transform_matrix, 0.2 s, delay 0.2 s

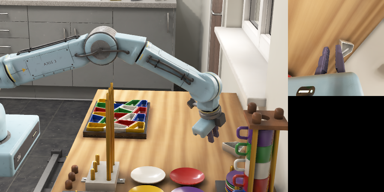R 792 59 62, 23 31 -92, 59 71 38, 17. Base. Camera 632 -1364 678, -5 94 -33, 100 5 1
matrix: -0.773 0.594 0.225 0.792 0.634 0.707 0.311 0.059 0.026 0.384 -0.923 0.062; gripper: 0.017
base: 0.000 0.000 0.000

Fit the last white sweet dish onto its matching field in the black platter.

matrix: -0.626 0.708 0.327 0.828 0.780 0.569 0.260 0.052 -0.002 0.418 -0.908 0.058
